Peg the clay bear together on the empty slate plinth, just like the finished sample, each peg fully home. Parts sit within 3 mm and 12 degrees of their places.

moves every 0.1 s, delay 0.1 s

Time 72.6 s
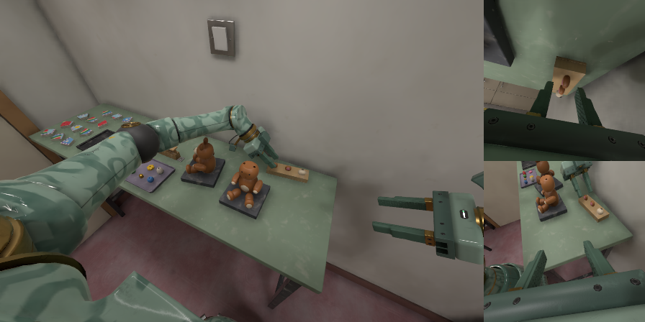C545 R570588299433557548558500581063e628558203 L530615364567571477533500594037e438565330 E526545

hold
hold
L499499499500501500463
hold
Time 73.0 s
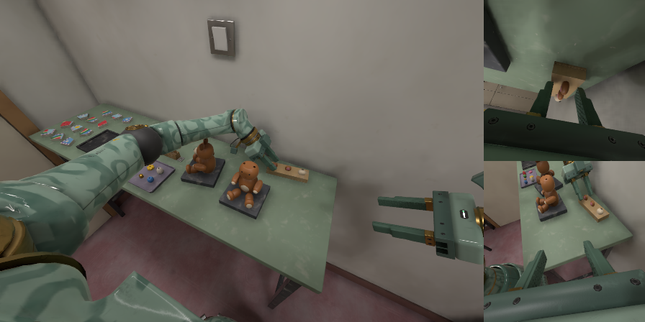C545 R570588299433557548558500581063e628558203 L530617364567571477533500594037e439566330 E526545

hold
hold
hold
hold
L500492500
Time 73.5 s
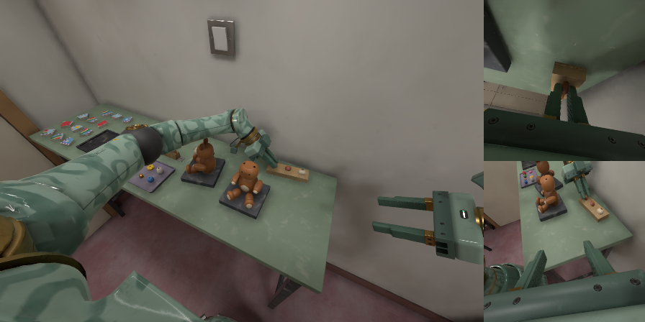C545 R570588299433557548558500581063e628558203 L530617363567571476534500594011e439566330 E526545

L500484499
L499480498
L498481496
L497482495
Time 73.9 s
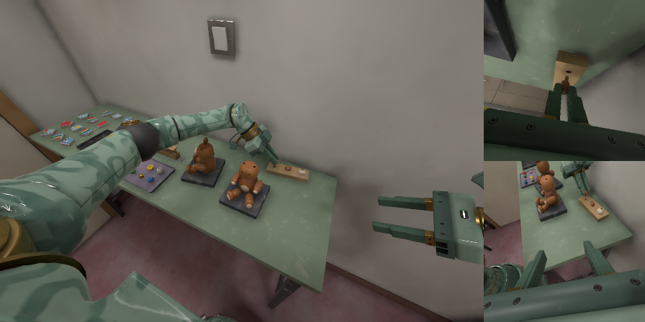C545 R570588299433557548558500581063e628558203 L530611363567571476533500594011e437563331 E526545

L496482494
L494480492
L491476489500501500500
L485470482500502500500
